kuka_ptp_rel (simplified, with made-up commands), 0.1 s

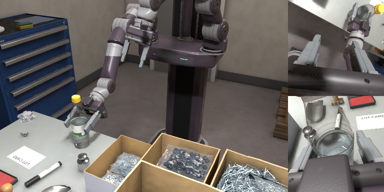R joints -7 65 25 53 9 -33 -6, 759 -124 95, 94 3 -35, 3 -100 0, 81. L joints -19 33 -7 89 -1 41 -143, 573 14 316, 39 -13 -91, 26 -93 24, 60. Torso joints 669. Camera 1391 489 670, -78 -41 -47, -46 89 0

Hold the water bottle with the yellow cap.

R: GRIP(75.9)
